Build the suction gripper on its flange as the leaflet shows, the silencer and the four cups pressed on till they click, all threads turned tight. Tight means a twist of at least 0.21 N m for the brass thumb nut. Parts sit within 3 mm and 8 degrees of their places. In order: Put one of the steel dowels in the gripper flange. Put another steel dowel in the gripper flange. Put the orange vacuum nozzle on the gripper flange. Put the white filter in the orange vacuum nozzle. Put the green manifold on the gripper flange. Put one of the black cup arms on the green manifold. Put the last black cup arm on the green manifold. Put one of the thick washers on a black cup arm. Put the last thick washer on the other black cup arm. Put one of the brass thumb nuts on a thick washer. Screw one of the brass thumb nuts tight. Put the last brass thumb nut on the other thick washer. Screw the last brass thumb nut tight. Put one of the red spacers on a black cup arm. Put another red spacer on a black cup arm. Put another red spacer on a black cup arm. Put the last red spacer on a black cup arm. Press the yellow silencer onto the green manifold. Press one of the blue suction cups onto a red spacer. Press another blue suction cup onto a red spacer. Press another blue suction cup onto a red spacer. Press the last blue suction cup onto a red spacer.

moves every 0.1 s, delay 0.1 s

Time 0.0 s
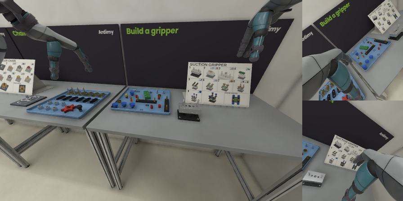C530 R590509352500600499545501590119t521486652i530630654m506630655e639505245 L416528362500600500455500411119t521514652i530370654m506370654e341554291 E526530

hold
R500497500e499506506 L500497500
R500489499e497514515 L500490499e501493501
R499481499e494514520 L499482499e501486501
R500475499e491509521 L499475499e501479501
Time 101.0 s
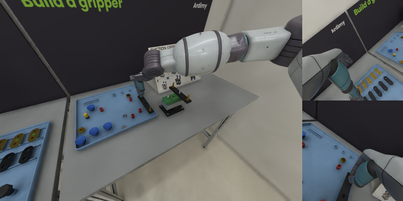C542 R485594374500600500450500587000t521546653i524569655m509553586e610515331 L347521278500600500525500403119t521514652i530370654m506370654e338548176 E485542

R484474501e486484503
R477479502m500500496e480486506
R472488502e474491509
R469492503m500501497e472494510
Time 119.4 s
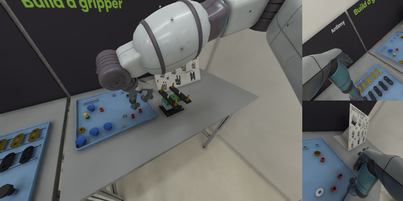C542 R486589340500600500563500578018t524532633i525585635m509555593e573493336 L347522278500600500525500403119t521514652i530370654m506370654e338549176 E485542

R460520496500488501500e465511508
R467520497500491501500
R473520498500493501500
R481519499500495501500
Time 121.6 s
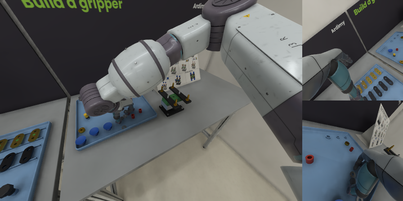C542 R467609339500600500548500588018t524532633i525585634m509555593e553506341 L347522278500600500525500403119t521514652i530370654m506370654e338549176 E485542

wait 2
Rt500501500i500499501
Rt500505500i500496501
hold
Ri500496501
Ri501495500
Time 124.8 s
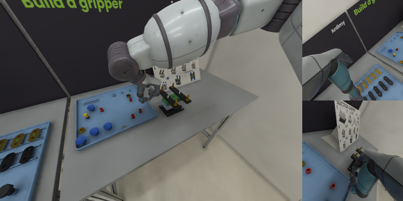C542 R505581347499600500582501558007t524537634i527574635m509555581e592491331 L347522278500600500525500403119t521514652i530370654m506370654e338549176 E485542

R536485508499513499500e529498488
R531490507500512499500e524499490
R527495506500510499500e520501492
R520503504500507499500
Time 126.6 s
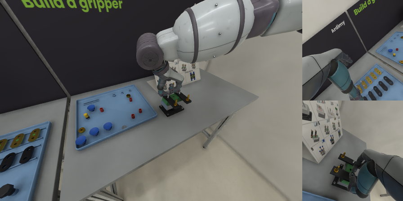C542 R524580351498600502593502537007t524537634i527574635m509555581e608495326 L347522278500600500525500403119t521514652i530370654m506370654e338549176 E485542

R501504500502500502500
R500505500
R500505500
R500505500
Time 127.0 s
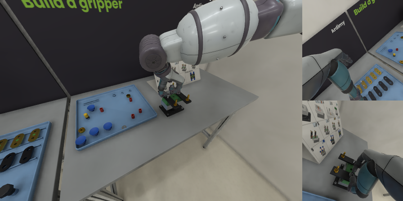C542 R525581351495600504593503537007t524537634i527574635m509555581e609496326 L347522278500600500525500403119t521514652i530370654m506370654e338549176 E485542

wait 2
R500500500
hold
R500501500
R500504500
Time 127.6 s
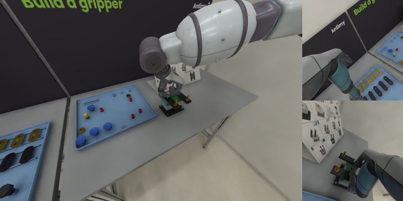C542 R525582351495600504593503537007t524537634i527574635m509555581e609496326 L347522278500600500525500403119t521514652i530370654m506370654e338549176 E485542

R500506500
R500506500
R500504500
R500502500
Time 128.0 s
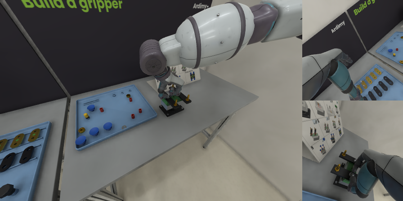C542 R525585351496600504593503537007t524537634i527574635m509555581e608498326 L347522278500600500525500403119t521514652i530370654m506370654e338549176 E485542

R500501500
hold
hold
Ri500497499
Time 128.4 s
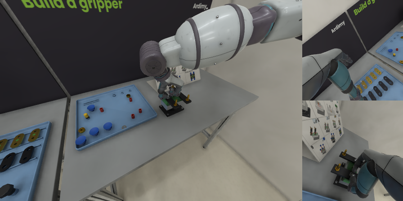C542 R525585351496600504593503537007t524537634i527574635m509555581e608498327 L347522278500600500525500403119t521514652i530370654m506370654e338549176 E485542

Rt500501500i500499500
Rt500499500i500501500
hold
Rt500498500i500502500
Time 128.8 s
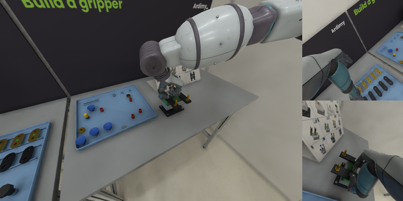C542 R525585351495600504593503537008t524536634i527574635m509555581e608498327 L347522278500600500525500403119t521514652i530370654m506370654e338549176 E485542

Rt500497500i499506500m500499504
Rt500495500i499508500m500500507
Rt500497500i499507500m500500508
Rt500499500m500500507
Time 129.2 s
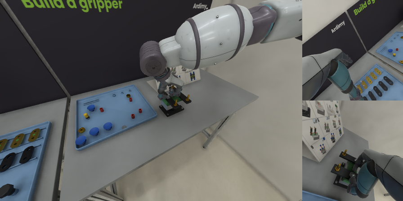C542 R525585351495600504593503537016t524532634i526582635m509555588e608498327 L347522278500600500525500403119t521514652i530370654m506370654e338549176 E485542

Rm500500505
hold
hold
R500492500t500497500i499504500e499493497
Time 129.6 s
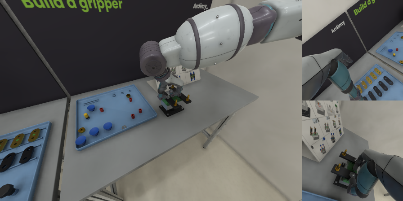C542 R525585351495600504593503537016t524533634i526583635m509555592e608498327 L347522278500600500525500403119t521514652i530370654m506370654e338549176 E485542

R500484500t500494500i499507500e500489495
R497477499500499499500t500491501i498510501
R493476497500498498500t497489508i498510507
R484480493501496497500t496489513i498507510
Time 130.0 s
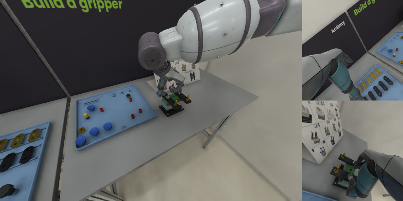C542 R523576350497600504593502538030t523524636i524593638m509555592e607493325 L347522278500600500525500403119t521514652i530370654m506370654e338549176 E485542

R473488489501493495500t498491515i497510516
R463497484502490493500t500491512i498510513e454485512
R456503481503488492500t503491507i500508507e444485513
R453508480503487492500i500506502e439489513
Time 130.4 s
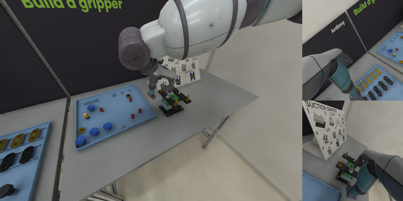C542 R509574344505600507586492550049t522511652i521606655m509555592e589486329 L347522278499600500525500403119t521514652i530370654m506370654e338549176 E485542

R454512479503487493500t500496500e436491510
R455516479504487493500t499497500i500503500e430482502
R457517480504487493500e429483497
R459517481504488494500e437494498
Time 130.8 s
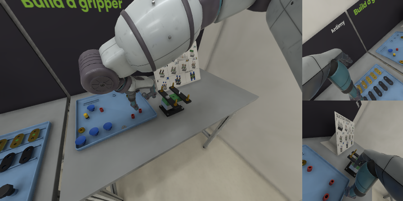C542 R490580336515598515573479565056t522506653i521610655m509555592e559480331 L347522278499600500525500403119t521514652i530370654m506370654e338548176 E485542

R463518483504489495500e445504500
R470520486503491496500e453509500
R477520489502493497500e462510500
R484519492502495498500
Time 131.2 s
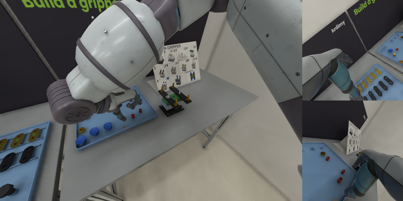C542 R477588330519596522562471573056t522506653i522610655m509555592e538483330 L347522278500600500525500403119t521514652i530370654m506370654e338549176 E485542

R489517495
R495514497501498500500
R499509499
R500505500
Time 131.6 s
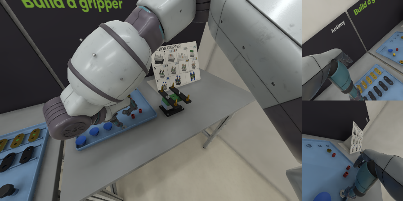C542 R474594328520595524559469574056t522506653i522610655m509555592e532487331 L347522278500600500525500403119t521514652i530370654m506370654e338549176 E485542

hold
R500500500
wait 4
R500506500
R500512500
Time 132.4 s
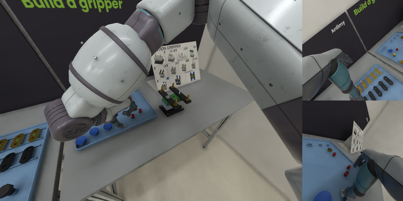C542 R474595328519595524559469574056t522506653i522610655m509555592e531488331 L347522278500600500525500403119t521514652i530370654m506370654e338549176 E485542

R500513500
R500510501
R502506503
R505502506
